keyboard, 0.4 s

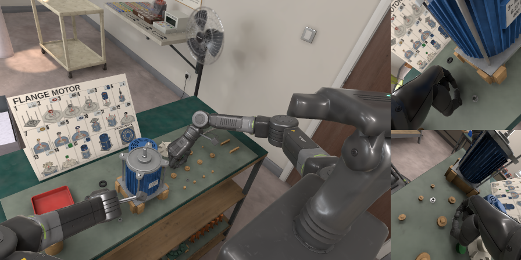R 62 793 731, 0 100 -1, -76 0 -65, 0, tips 17 35 106, 19 56 108, 6 44 66, -10 42 59, -21 41 54. L -163 790 485, -1 100 0, 44 0 -90, 0, tips 18 -34 107, 19 -55 107, 6 -44 66, -10 -42 59, -21 -40 54. Base. Camera 1664, 11 62 77, 99 -17 0

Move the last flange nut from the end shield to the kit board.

R> a1 f1 L> f1 thumb 0 -2 -1
